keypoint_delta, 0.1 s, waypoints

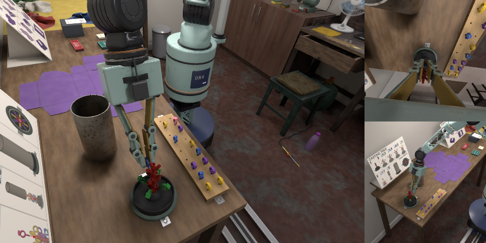R -57 451 355, 17 94 -30, 87 0 49, 10. Base. Camera 579, 6 67 74, 100 -8 0

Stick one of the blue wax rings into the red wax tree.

R503504493509501508491501498 B500500500
